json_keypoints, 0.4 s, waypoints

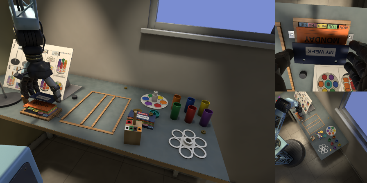R 649 191 880, 1 1 -100, 25 97 1, 126, tips 0 -77 176, 30 72 178, 0 72 178, -30 72 178. Camera 55 -239 1268, 88 -4 -48, 1 -100 9
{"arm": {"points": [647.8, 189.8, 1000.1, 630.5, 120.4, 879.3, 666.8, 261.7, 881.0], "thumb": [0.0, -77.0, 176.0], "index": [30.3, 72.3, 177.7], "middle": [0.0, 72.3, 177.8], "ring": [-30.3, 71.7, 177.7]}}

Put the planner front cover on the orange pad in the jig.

{"arm": {"points": [618.6, 199.7, 991.1, 603.5, 136.5, 870.8, 635.6, 263.5, 871.4], "thumb": [0.0, -69.4, 177.2], "index": [30.3, 69.3, 178.1], "middle": [0.0, 68.3, 178.3], "ring": [-30.3, 67.4, 178.3]}}
